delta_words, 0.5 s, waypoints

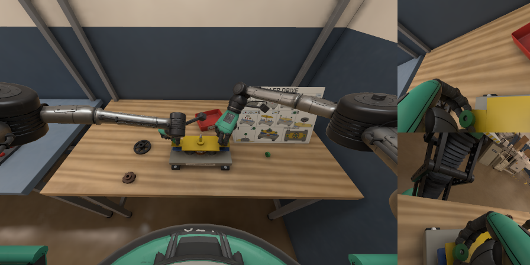R 124 475 373, 2 100 0, -61 1 -79, 20, tips 13 28 124, 24 62 126, 6 64 125, -10 40 61, -21 40 55. L -107 477 376, -1 100 0, 52 0 -85, 20, tips 15 -28 124, 24 -64 126, 5 -62 125, -10 -40 61, -21 -39 55. Base. Head 0 47. Camera 604, 0 75 66, 100 0 0

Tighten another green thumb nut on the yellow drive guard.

R down 1 tipaway 1 cw 59 close 15t504517496i498490497m500492497r500501496l500500497 L left 1 down 1 tipnear 1 cw 59 close 15t502483495i498511497m500507497r500499497l500499497 B500500500 E500499
